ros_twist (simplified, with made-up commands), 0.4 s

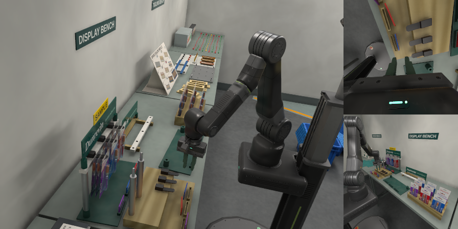R 399 266 128, 0 -1 -100, 99 -15 0, 22. Base. Camera 333 1250 880, 14 -87 -47, -97 -21 10

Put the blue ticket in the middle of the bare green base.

twist: {linear: {x: -0.011, y: 0.068, z: -0.064}, angular: {x: 0.00, y: 0.00, z: 0.31}}
gripper: {position: 0.022}
cmd_vel: {linear: {x: 0.000, y: 0.000}, angular: {z: 0.000}}
